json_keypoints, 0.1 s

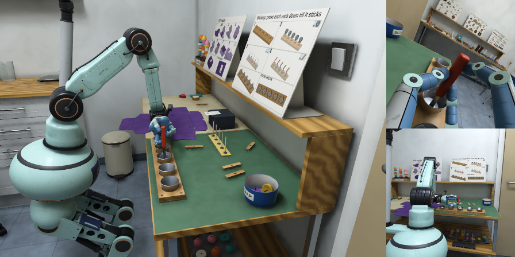R 326 -162 112, 1 -100 3, -100 -1 -1, 28, tips 0 -11 147, 23 15 148, -23 16 148. Base. Camera 249 -1063 503, 19 91 -38, 98 -21 -1
{"arm": {"points": [325.4, -42.1, 108.0, 350.1, -161.9, 112.1, 302.0, -162.1, 111.8], "thumb": [0.0, -10.7, 146.6], "index": [23.3, 15.0, 148.2], "middle": [-23.0, 15.6, 148.3]}, "base": [0.0, 0.0, 0.000]}

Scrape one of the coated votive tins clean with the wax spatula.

{"arm": {"points": [305.2, -43.6, 108.2, 322.2, -163.5, 112.0, 288.8, -163.6, 111.8], "thumb": [0.0, 7.6, 135.1], "index": [16.0, 0.6, 143.5], "middle": [-18.3, 0.8, 144.5]}, "base": [0.0, 0.2, 0.000]}
